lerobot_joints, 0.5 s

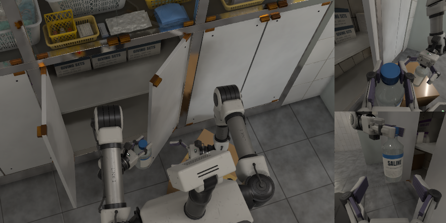R joints 96 7 118 100 -88 -23, 415 -71 563, 27 96 -9, 96 -27 0, 96. L joints 114 -11 133 -48 94 -12, 465 32 650, 51 -83 -21, -85 -52 0, 35. Torso joints 367. Camera -277 282 2257, 46 -21 -86, -32 -95 6
{"right_j1.pos": 95.6, "right_j2.pos": 7.0, "right_j3.pos": 118.2, "right_j4.pos": 100.2, "right_j5.pos": -88.0, "right_j6.pos": -22.6, "right_grip.pos": 100, "left_j1.pos": 114.3, "left_j2.pos": -10.9, "left_j3.pos": 133.2, "left_j4.pos": -48.5, "left_j5.pos": 94.0, "left_j6.pos": -11.7, "left_grip.pos": 36, "t1.pos": 367.2}

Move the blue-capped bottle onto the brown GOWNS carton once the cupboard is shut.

{"right_j1.pos": 96.5, "right_j2.pos": -12.4, "right_j3.pos": 113.4, "right_j4.pos": 117.3, "right_j5.pos": -94.1, "right_j6.pos": -14.6, "right_grip.pos": 100, "left_j1.pos": 113.2, "left_j2.pos": -13.5, "left_j3.pos": 135.2, "left_j4.pos": -47.9, "left_j5.pos": 96.9, "left_j6.pos": -13.2, "left_grip.pos": 26, "t1.pos": 367.4}
